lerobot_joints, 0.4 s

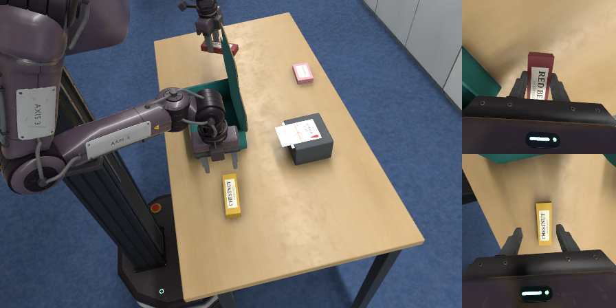R joints -32 9 -26 111 28 -77 93, 246 -130 112, 0 0 -100, 100 -7 0, 62. L joints 4 69 -42 95 -53 -24 61, 313 403 113, 0 1 -100, 57 82 1, 39. Torso joints 933. Base. Camera 246 -706 860, 3 63 -78, 98 -19 -11
{"right_j1.pos": -31.5, "right_j2.pos": 9.2, "right_j3.pos": -26.2, "right_j4.pos": 111.1, "right_j5.pos": 28.3, "right_j6.pos": -77.4, "right_j7.pos": 93.3, "right_grip.pos": 57, "left_j1.pos": 3.7, "left_j2.pos": 69.4, "left_j3.pos": -42.5, "left_j4.pos": 94.8, "left_j5.pos": -52.7, "left_j6.pos": -23.9, "left_j7.pos": 60.8, "left_grip.pos": 36, "t1.pos": 933.3, "forward.pos": 0.0, "left.pos": 0.0, "turn_left.pos": 0.0}

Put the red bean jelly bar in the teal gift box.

{"right_j1.pos": -31.3, "right_j2.pos": 7.1, "right_j3.pos": -22.7, "right_j4.pos": 110.7, "right_j5.pos": 27.6, "right_j6.pos": -77.8, "right_j7.pos": 92.6, "right_grip.pos": 57, "left_j1.pos": -10.8, "left_j2.pos": 74.1, "left_j3.pos": -43.1, "left_j4.pos": 110.7, "left_j5.pos": -41.4, "left_j6.pos": -31.8, "left_j7.pos": 88.2, "left_grip.pos": 27, "t1.pos": 933.2, "forward.pos": 0.1, "left.pos": 0.0, "turn_left.pos": 0.0}
